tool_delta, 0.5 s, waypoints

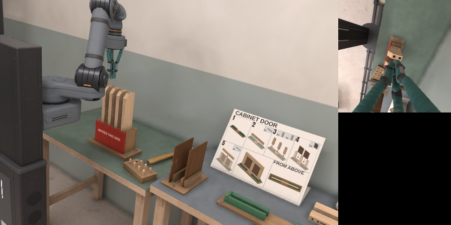R -234 409 1546, -1 100 -3, -39 2 92, 8. Base. Camera 1503, 4 34 94, 99 -12 0

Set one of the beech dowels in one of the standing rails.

R489517504498498499492 B500500500
